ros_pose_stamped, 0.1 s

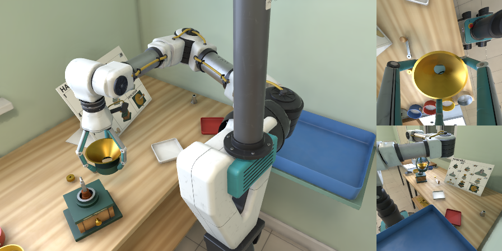R 424 82 169, 0 0 -100, -75 66 0, 68, tips 0 -39 199, 35 20 199, -36 21 199. Base. Camera -174 364 788, 54 -58 -61, -73 -68 0
pose: {position: {x: 0.4240, y: 0.0819, z: 0.1690}, orientation: {x: 0.415, y: -0.910, z: 0.000, w: 0.000}}
gripper: {position: 0.0679}
thumb: {thumb_x: 0.0000, thumb_y: -0.0391, thumb_z: 0.1988}
index: {index_x: 0.0353, index_y: 0.0204, index_z: 0.1990}
middle: {middle_x: -0.0355, middle_y: 0.0207, middle_z: 0.1993}
base: {forward: 0.0000, left: 0.0000, turn_left: 0.000}

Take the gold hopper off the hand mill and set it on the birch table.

pose: {position: {x: 0.4244, y: 0.0402, z: 0.1210}, orientation: {x: 0.415, y: -0.910, z: 0.002, w: 0.002}}
gripper: {position: 0.0529}
thumb: {thumb_x: 0.0000, thumb_y: -0.0244, thumb_z: 0.1961}
index: {index_x: 0.0130, index_y: 0.0074, index_z: 0.1941}
middle: {middle_x: -0.0141, middle_y: 0.0088, middle_z: 0.1945}
base: {forward: 0.0002, left: 0.0001, turn_left: 0.000}
